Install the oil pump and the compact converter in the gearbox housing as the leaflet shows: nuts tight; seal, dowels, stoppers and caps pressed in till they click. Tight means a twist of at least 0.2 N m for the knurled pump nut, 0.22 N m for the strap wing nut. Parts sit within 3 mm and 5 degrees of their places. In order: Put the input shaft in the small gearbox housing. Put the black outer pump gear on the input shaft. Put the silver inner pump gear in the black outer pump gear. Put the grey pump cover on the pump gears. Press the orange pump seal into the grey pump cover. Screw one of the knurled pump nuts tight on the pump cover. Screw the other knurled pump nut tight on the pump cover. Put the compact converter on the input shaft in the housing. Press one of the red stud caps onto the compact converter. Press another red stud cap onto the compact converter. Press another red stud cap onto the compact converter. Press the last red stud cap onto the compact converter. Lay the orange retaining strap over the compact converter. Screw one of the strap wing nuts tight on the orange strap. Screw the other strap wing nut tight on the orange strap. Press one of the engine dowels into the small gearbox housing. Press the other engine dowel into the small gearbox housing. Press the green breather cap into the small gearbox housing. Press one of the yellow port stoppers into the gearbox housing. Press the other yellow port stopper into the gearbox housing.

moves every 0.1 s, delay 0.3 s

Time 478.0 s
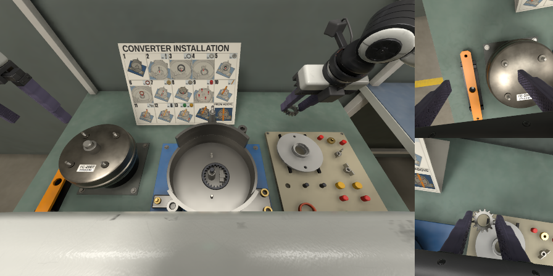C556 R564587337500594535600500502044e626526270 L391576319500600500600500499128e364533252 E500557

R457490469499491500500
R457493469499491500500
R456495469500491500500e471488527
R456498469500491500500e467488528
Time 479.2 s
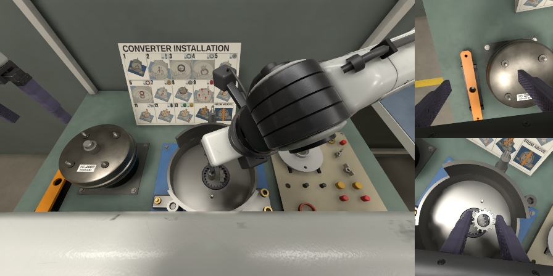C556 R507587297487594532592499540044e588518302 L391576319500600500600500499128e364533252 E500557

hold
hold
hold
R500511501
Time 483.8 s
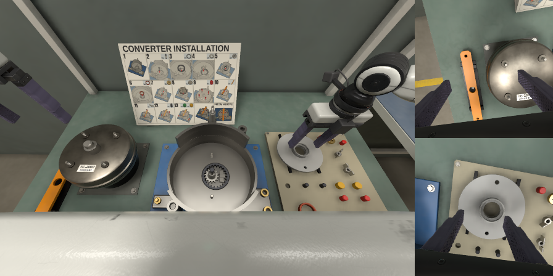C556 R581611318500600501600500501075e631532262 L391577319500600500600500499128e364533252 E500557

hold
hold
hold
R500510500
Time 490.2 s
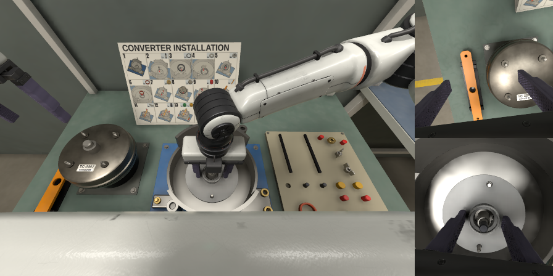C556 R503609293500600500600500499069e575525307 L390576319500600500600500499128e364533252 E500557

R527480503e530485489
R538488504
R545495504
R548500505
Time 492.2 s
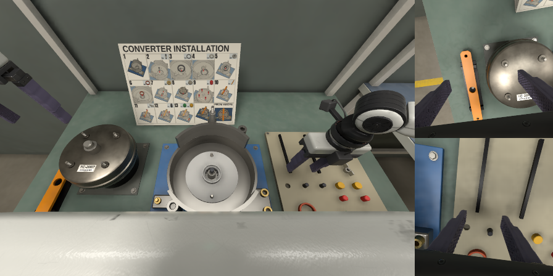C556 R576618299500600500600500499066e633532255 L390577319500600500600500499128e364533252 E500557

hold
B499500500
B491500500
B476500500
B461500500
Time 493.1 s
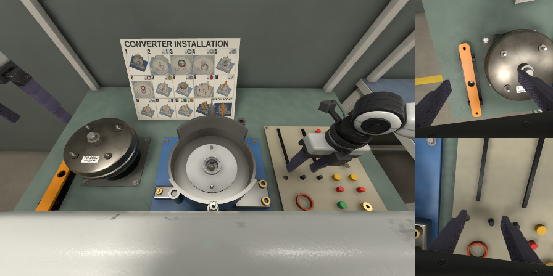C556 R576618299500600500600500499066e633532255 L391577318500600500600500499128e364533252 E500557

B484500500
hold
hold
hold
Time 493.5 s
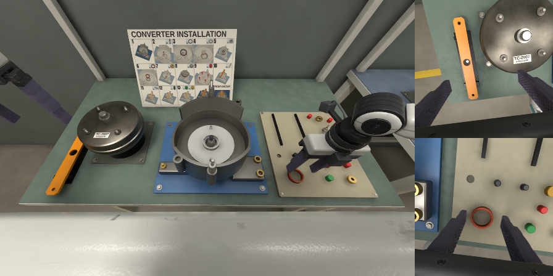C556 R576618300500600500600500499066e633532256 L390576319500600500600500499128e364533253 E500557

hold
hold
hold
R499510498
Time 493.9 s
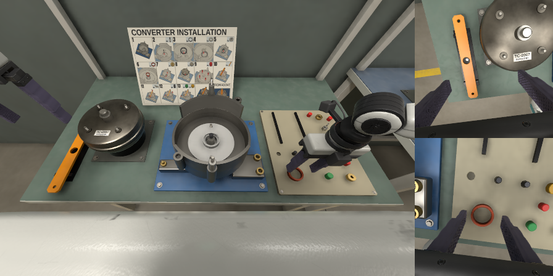C556 R576618299500600500600500499066e633532255 L391577319500600500600500499128e364533252 E500557

R498518496
R498518497
R499513499
R500507499
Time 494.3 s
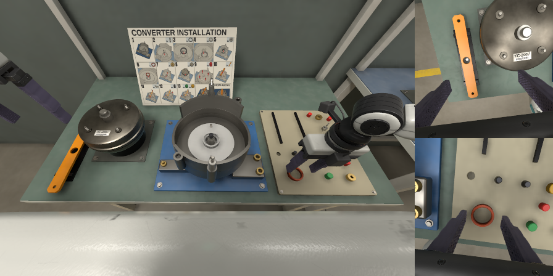C556 R575620299500600500600500499066e633532255 L391577319500600500600500499128e364533252 E500557

hold
hold
R500500500500500500471
hold
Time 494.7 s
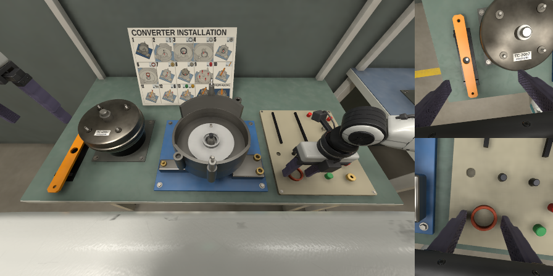C556 R575625298500600500600500499066e633534257 L391577319500600500600500499128e364533252 E500557

hold
hold
R500498501
R499487501
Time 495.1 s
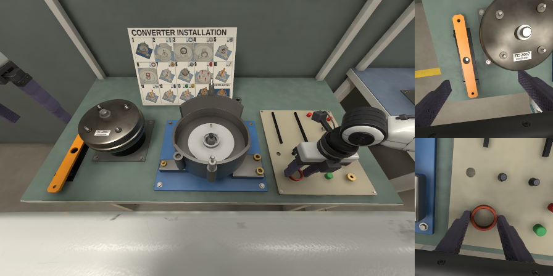C556 R575626298500600500600500499049e633534257 L391577319500600500600500499128e364533252 E500557

R497475501
R487466504
R476462508
R466465511499500500500e484486535
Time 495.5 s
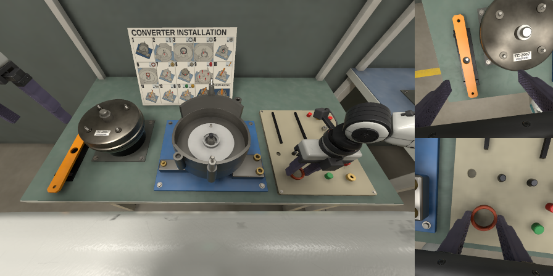C556 R575622299500600500600500499049e633533256 L390577319500600500600500499128e364533252 E500557

R459470513
R455475515
R452478516
R451481516
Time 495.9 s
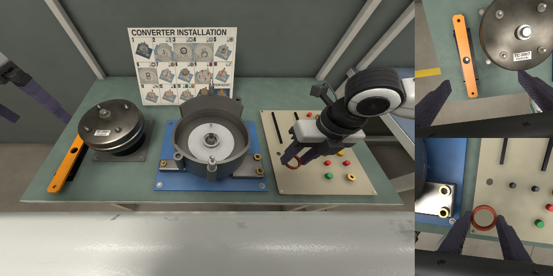C556 R563606303500600500600500499049e629529265 L390577319500600500600500499128e364533252 E500557

R451484516e460487538
R450487516
R449490516
R449493517
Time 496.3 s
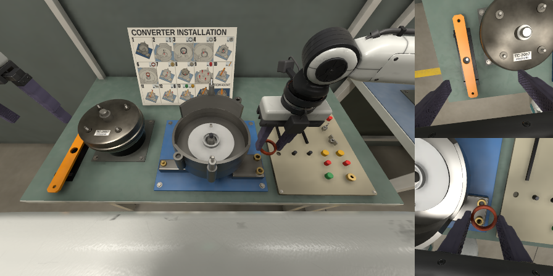C556 R541596309501600499600499499049e615523285 L391576319500600500600500499128e364533252 E500557

R450495517
R452498515e455498518
R458502514e460498513
R473509510
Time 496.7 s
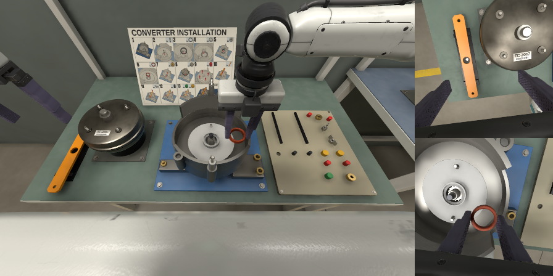C556 R519592317501600499600499499049e594520299 L390577319500600500600500499128e364533252 E500557

R487517505
R496523503
R500524501
R501515500
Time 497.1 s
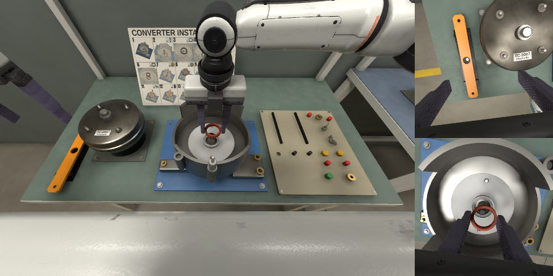C556 R503595322500600499600499499049e577520306 L391577319500600500600500499128e364533252 E500557

hold
hold
R500500500
hold
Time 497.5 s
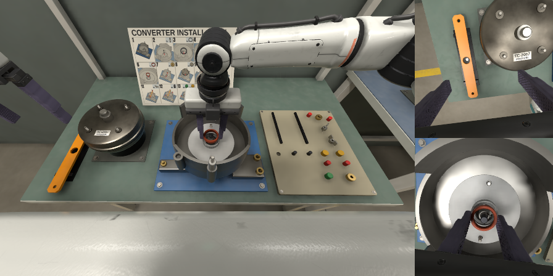C556 R503603322500600500600500499049e575525307 L391577319500600500600500499128e364533252 E500557

R500500501
hold
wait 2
R500507500
R500514499
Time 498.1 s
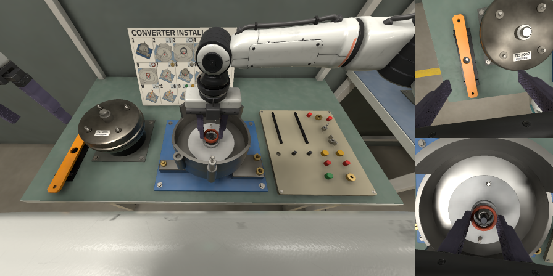C556 R503603322500600500600500499049e576525307 L390577319500600500600500499128e364533252 E500557

R500515499
R500512500
R500511500
R500513500
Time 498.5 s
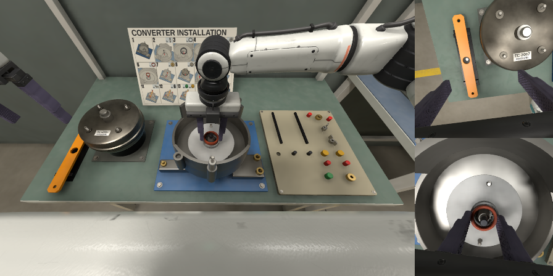C556 R503606322500600500600500499049e575527307 L390577319500600500600500499128e364533252 E500557

R500514500
R500512500
R500507500
R500502500
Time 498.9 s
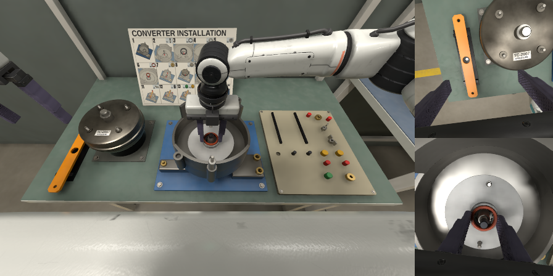C556 R503608323500600500600500499049e575528307 L390577319500600500600500499128e364533253 E500557

R500501500
hold
hold
hold
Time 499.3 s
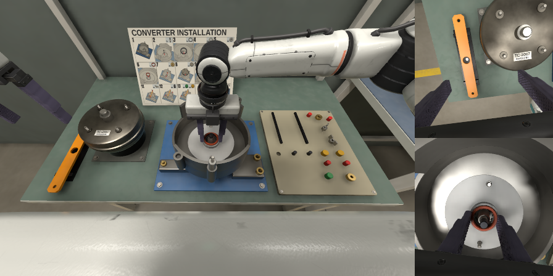C556 R503608322500600500600500499049e575528307 L390577319500600500600500499128e364533252 E500557

R500501500500500500511
hold
hold
hold
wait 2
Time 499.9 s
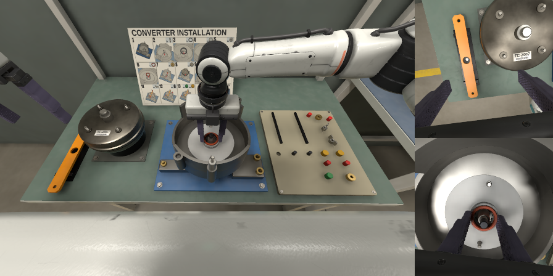C556 R503608322500600500600500499052e575528307 L391577319500600500600500499128e364533252 E500557

R500498500
R500487500e502489499
R500476500
R501469499
R504469499500500500482
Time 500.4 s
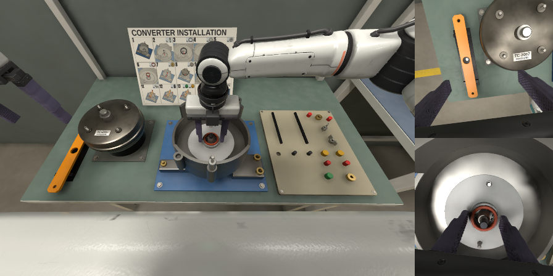C556 R503608322500600500600500499060e575528307 L391577319500600500600500499128e364533252 E500557

R513478497
R523490495
R534501493
R543509490499500500500
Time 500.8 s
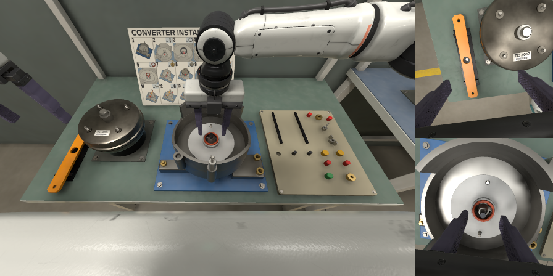C556 R504595322500600500600500499060e577521306 L391577319500600500600500499128e364533252 E500557

R548512489e543505481
R549510489e542502477
R549507488e542503473
R549505489e541503469
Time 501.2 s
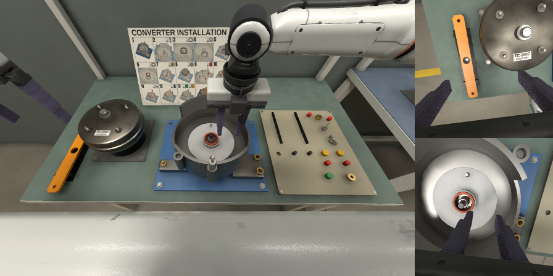C556 R518594319499600500600501499042e591521301 L391577319500600500600500499128e364533252 E500557

R550504489
R550503488
R550503488
R550505489
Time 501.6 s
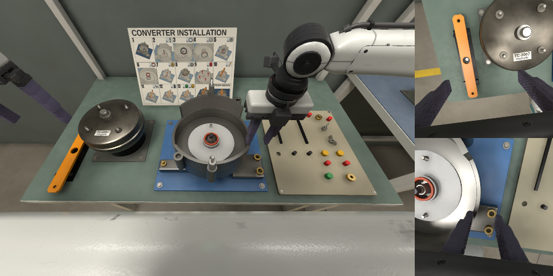C556 R540598314499600500600501499042e611522288 L390577319500600500600500499128e364533252 E500557

R549507489
R549509488
R549510489
R549510489
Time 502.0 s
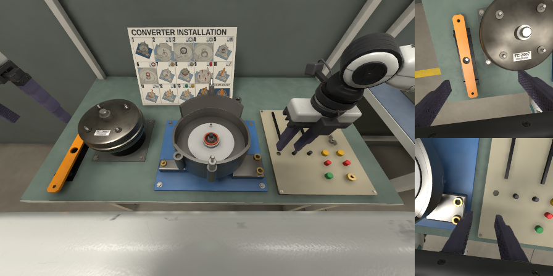C556 R562599309499600500600501499042e627526269 L391576319501600500600499499128e364533252 E500557

R549511489
R548512489
R548513489
R548514490
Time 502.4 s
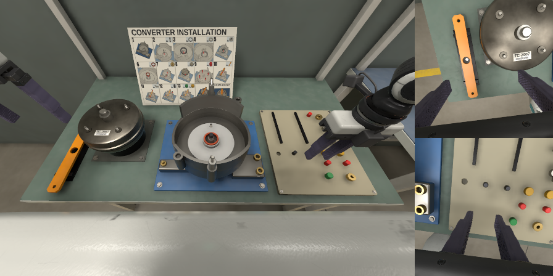C556 R584604303499600500600501499042e635530248 L390576319501600500600499499128e364533252 E500557

R546517490
R542519490
R531519493
R519517496
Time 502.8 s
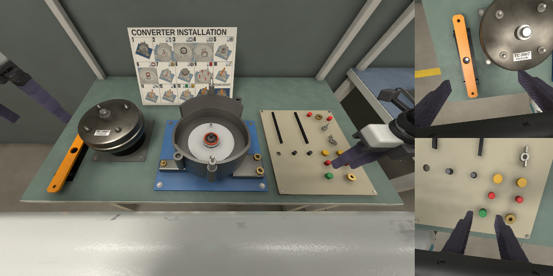C556 R606609298499600500600501499042e637532231 L390576319500600500600500499128e364533252 E500557

R509511498
hold
hold
hold
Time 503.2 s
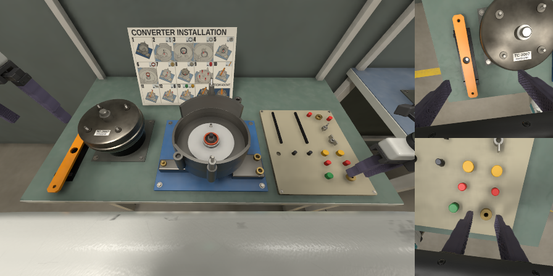C556 R620618295499600499600501499042e637532224 L390576319500600500600500499128e364533252 E500557

hold
R500509501
R500518501
R500518500
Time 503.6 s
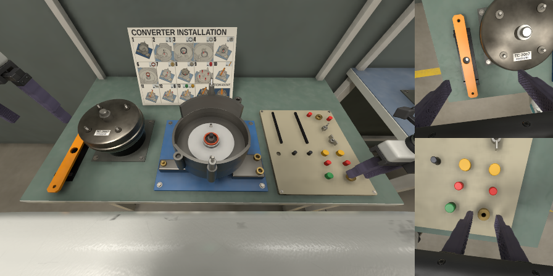C556 R620619295500600500600500499042e637532224 L391576319500600500600500499128e364533252 E500557

R499513499
R499506500
R500502500
hold
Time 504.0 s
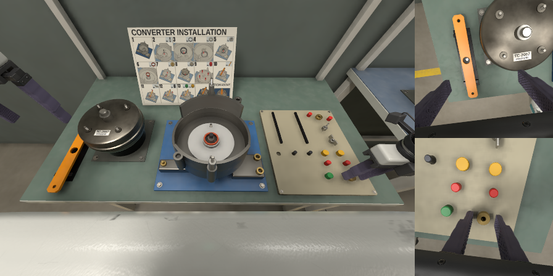C556 R620624295500600499600500499042e637532226 L391576319500600500600500499128e364533252 E500557

R501500500500500500473
R500500500
hold
hold
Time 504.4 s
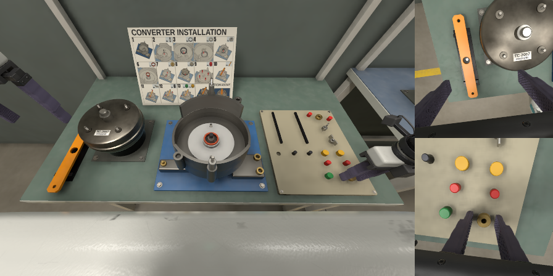C556 R620626295500600500600500499042e637532227 L391576319500600500600500499128e364533252 E500557

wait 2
R500498500
R499488500e500503494 Le501500500
R497476501500499500500
R487470505500497500500
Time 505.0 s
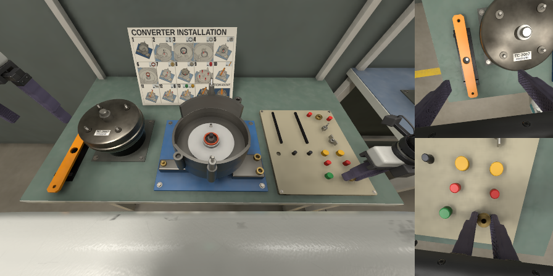C556 R620626295500600500600500499024e637532227 L391576319500600500600500499128e364533252 E500557

R475469510500495500500
R464472514500493500500
R456476516500491500500
R453480517500490500500e498494538
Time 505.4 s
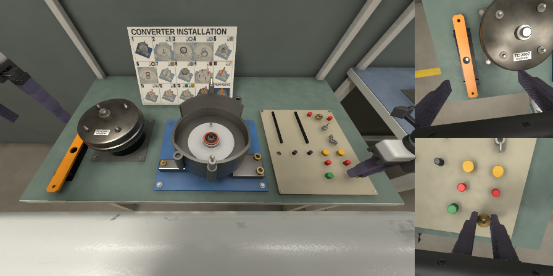C556 R618617296500600500600500501024e637532225 L390576319500600500600500499128e364533253 E500557

R452483518499490501500e496492543
R451485518499490501500e492490545 Le499498499
R451486518500490501500e488490546
R451487518501490500500
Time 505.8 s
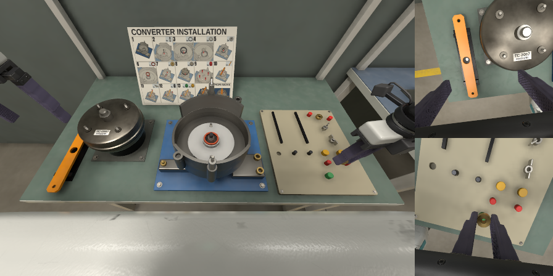C556 R599606303501600500599499514024e637531238 L391576319500600500600500499128e364533252 E500557

R451488518500490500500
R450488518500490501500
R450488518500490501500
R450489518501490501500e470490541
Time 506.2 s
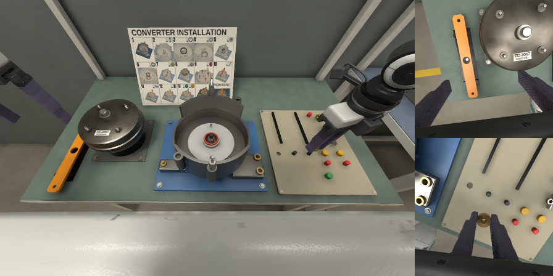C556 R578600311501600500596499529024e632527259 L390577319500600500600500499128e364533252 E500557

R450490518501490501500e467489538
R451491519500490501500e463491536
R450492519500490501500e459493534
R450493519501490501500
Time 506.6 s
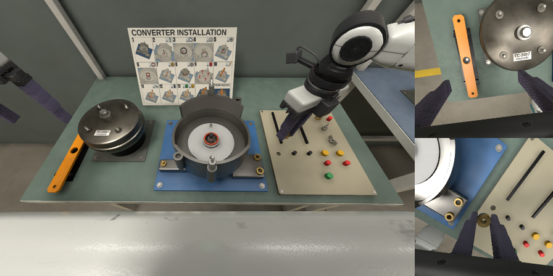C556 R555595319500600499590500544024e619523280 L391577319500600500600500499128e364533252 E500557

R450495518501490500500
R450501518501490500500
R450507519501490501500
R454515518501490501500e456508516
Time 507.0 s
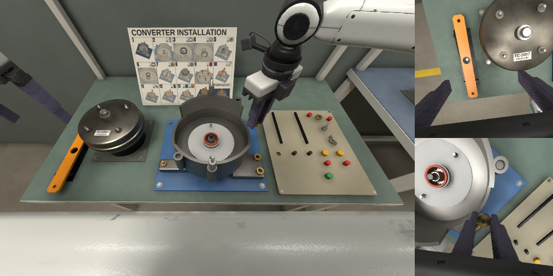C556 R533591327500600499582500557024e601519296 L391577319500600500600500499128e364533252 E500557

R460523516501491501500e460511512
R472526511501494501500e473512507
R485524506501497500500e486512503
R495514503
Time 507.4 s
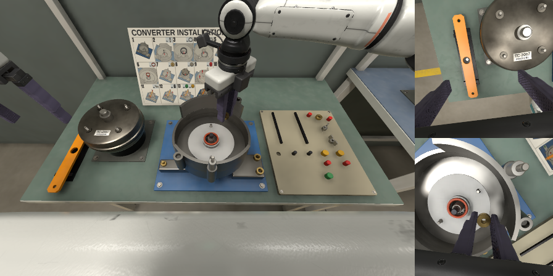C556 R511594335500600499572500569024e579521305 L390577319500600500600500499128e364533252 E500557

hold
hold
hold
hold
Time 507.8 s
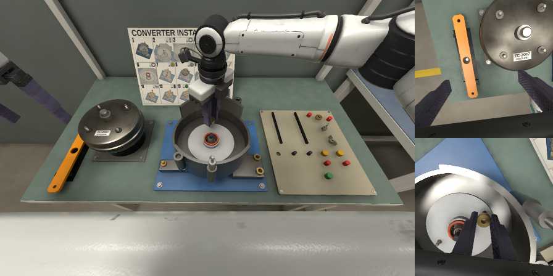C556 R503604338500600500568500574024e570526308 L390577319500600500600500499128e364533252 E500557

hold
R501500500
hold
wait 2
R500506500
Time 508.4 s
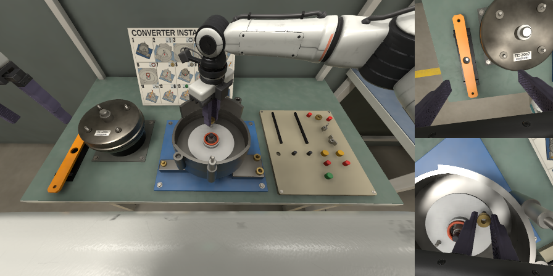C556 R503604339500600500568500573024e571526308 L390577319500600500600500499128e364533252 E500557

R500513500
R500514500
R500511500500504500500
R500507500500522500500
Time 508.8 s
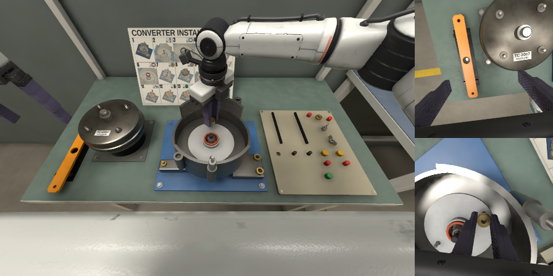C556 R503606338500600500568500573024e571527308 L390577319500600500600500499128e364533252 E500557

R501502501500541500500e500500500
R501501500500550500500
R501501500500551500500e500497500
R501501500500551500500
